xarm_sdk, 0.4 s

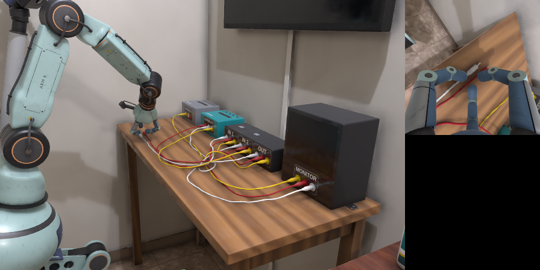R 395 203 31, -1 57 -82, 87 41 28, 23, tips 0 -20 132, 16 9 132, -17 10 133. Base. Camera 45 -1046 436, 42 85 -31, 90 -44 1
arm.set_servo_cartesian([394.8, 203.5, 30.9, 161.4, -29.5, 125.0])
arm.set_gripper_position(135)
arm.move_thumb(0.0, -19.6, 132.3)
arm.move_index(16.4, 9.3, 132.3)
arm.move_middle(-16.8, 9.8, 132.6)
base.move(0.0, 0.0, 0.0)

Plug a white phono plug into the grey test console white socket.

arm.set_servo_cartesian([394.9, 204.0, 28.3, 161.5, -29.1, 124.6])
arm.set_gripper_position(137)
arm.move_thumb(0.0, -18.9, 133.0)
arm.move_index(16.0, 9.2, 132.2)
arm.move_middle(-17.6, 9.3, 132.7)
